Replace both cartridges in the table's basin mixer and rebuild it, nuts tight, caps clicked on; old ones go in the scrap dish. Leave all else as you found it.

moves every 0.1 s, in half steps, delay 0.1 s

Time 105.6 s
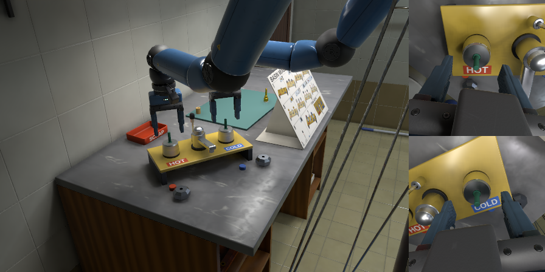C527 R510620512500600500598500521069e578552473 L464620492500600499598500521068e507549426

R502558499 L500556500
R500538500 L500540500
R499518498 L500520500
hold
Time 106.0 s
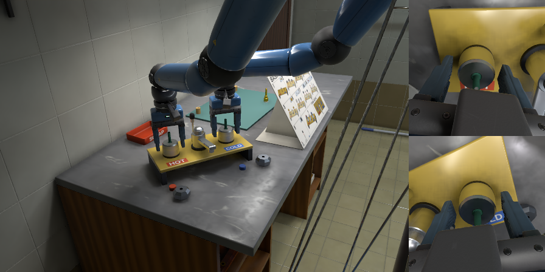C527 R510631512500600500598500521069e577551474 L464631492500600499598500521068e505547428

R502500499
hold
hold
hold
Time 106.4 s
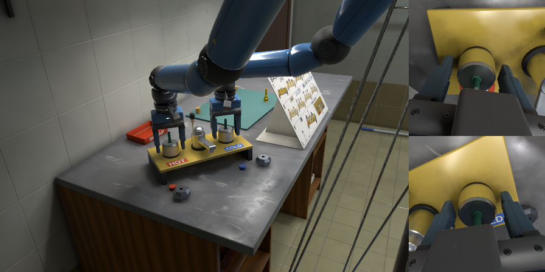C527 R510632512500600500598500521069e577551474 L464632492500600500598500521068e505547429

R500500500500500500460 L500500500500500500460
R500498500500500500460 L500500500500500500460
R500498500500500500460 L500498500500500500460
R500500500500500500460
R500500500500500500490 L502500499500500500460
R500500500500500500490 L502500499500500500490
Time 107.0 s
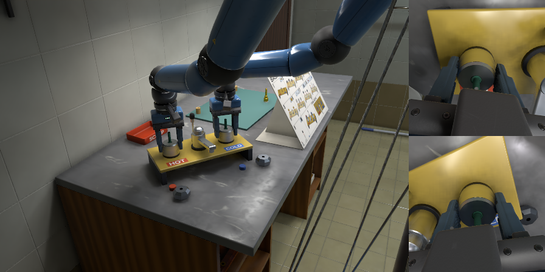C527 R510632512500600500598500521052e577551474 L464632492500600500598500521053e505547429

R500490500500502500490 L502490499500502500490
R500470500500504500500 L500472500502506499490
R501448497500506500500 L500448500502506499500
R501430497500508500500 L501428497500506500500
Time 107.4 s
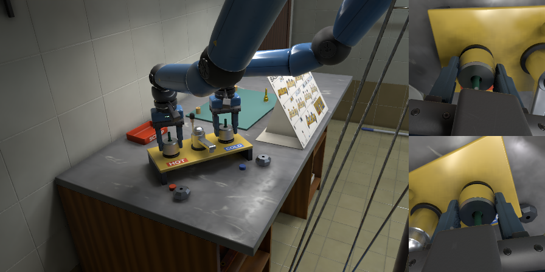C527 R509629512500600500598500520052e577552474 L464629492500600500598500519052e506548427

R501422497500508500500 L501422497498508501500
R502426499500506500500 L500426500500508500500
R505444492500506500500 L498440492500508500500
R509462481500508500500 L491454480500508500500
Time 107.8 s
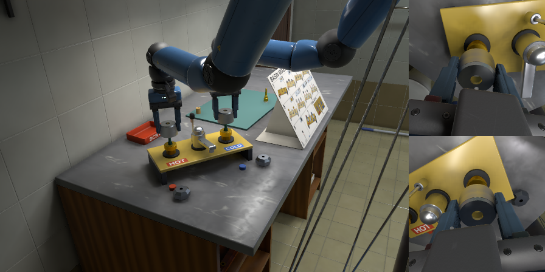C527 R510612512499600500599501514052e580554472 L464612492500600501599500513052e508550424

R520484458502508499500 L478472459500506500500
R532506432501508497500 L468490433500506500500
R540528418499506498500 L461512418500508500500
R541542416500506500500 L460534417500508500500
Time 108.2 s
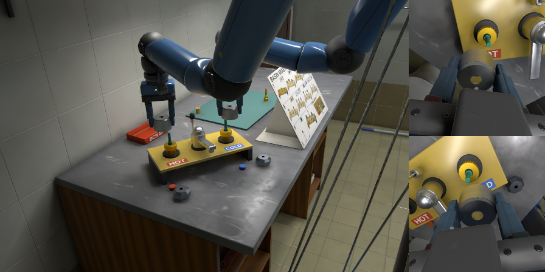C527 R514609503500600500600500509052e585557467 L460607483500600500600500509052e508553418

R538552419500508500500 L464556424498506501500
R536562428498508501500 L470574437498506501500
R532572437498508501500 L475586454500508500500
R528582444500506500500 L483594468500508500500
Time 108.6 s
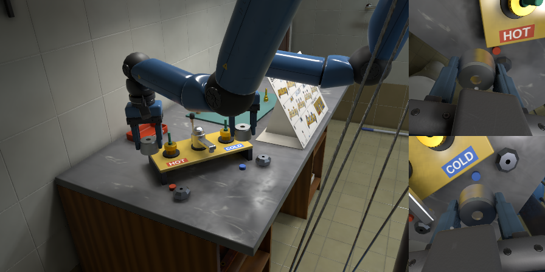C527 R522621485500600500600500503052e597562458 L452618467500600500600500503052e508556410

R520586458500506500500 L491596480501506502500
R512586477498508501500 L494592490501506502500
R506576490 L498578497500506500500
R501558497 L500558500
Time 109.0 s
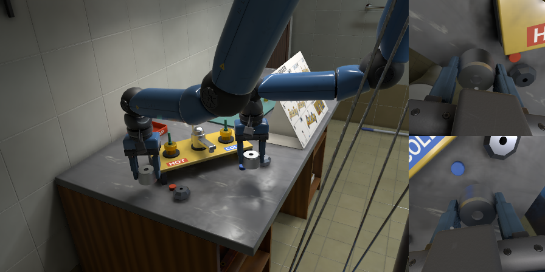C527 R527640476501600500600499497052e602563455 L449640461500600500600500498052e505555410

R500536500 L500536500
R502514499
L502502499
hold
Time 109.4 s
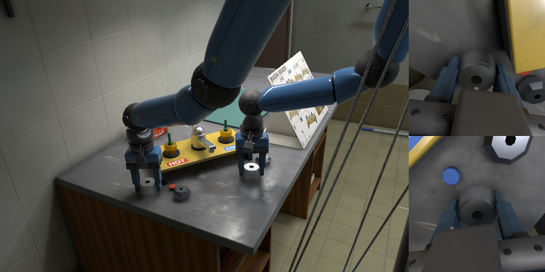C527 R527648476500600500600500497052e599562456 L449648462500600500600500496052e501553413

hold
R502504499500502500510 L500504500500500500510
hold
hold
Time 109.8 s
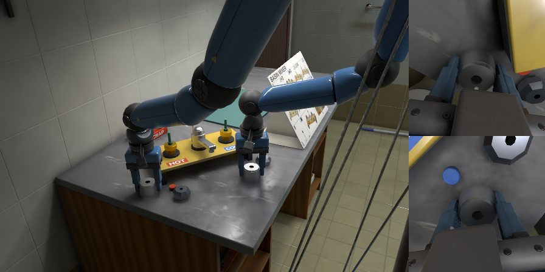C527 R527648476500600500600500496053e599562456 L449648461500600500600500496052e501553413

hold
hold
hold
R500492500 L502490499
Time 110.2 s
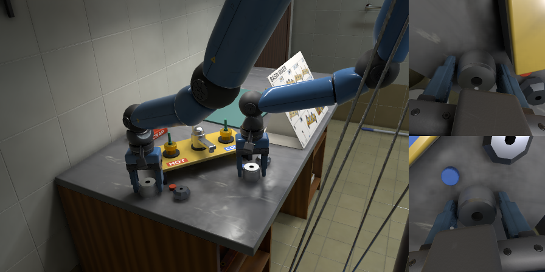C527 R527648476500600500600500496062e600563456 L449649461500600500600500496062e501553413

R500478500 L502476499
R500464500 L500464500
R502454499 L500456500
R499442503500506500500 L503452505500508500500
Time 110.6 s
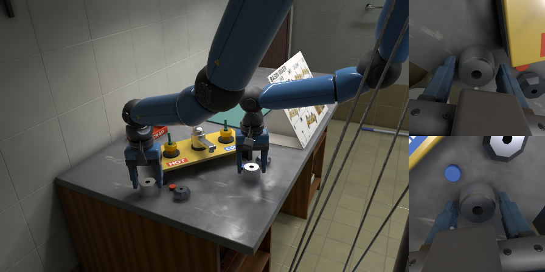C527 R527644476500600500600500496062e601563456 L449644461500600500600500496062e503554411

R496426509500520500500 L506450515500520500500
R489420520500528500500 L513448527500528500500
R484422535500532500500 L521446539500532500500
R476430549500532500500 L523448547500532500500
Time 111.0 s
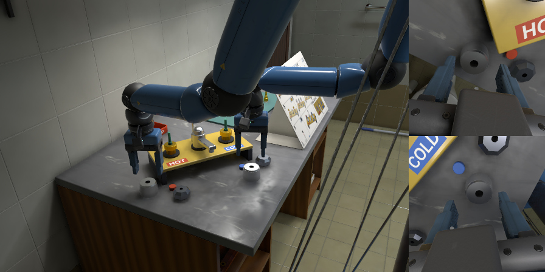C527 R526629478500600500599500484062e603563455 L451633464500600501599500483062e507556410

R470440559499532498500 L524452553500532500500
R466450569499532498500 L525456555500532500500
R465460574502532499500 L528458555500532500500
R464472577502532499500 L528458555500530500500
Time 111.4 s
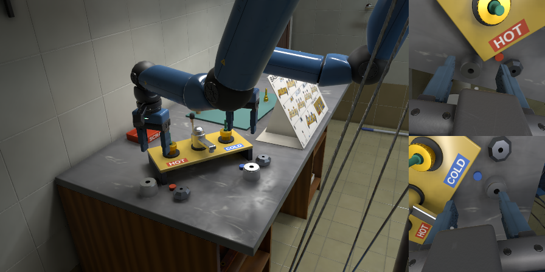C527 R520615491500600499592500460062e594561461 L456622476500600500592500460062e508555414

R462484578500532500500 L529460557499530498500
R465494571500532500500 L527470554499532498500
R473506557500530500500 L523482547500532500500
R484510535501524502500 L516492530500524500500
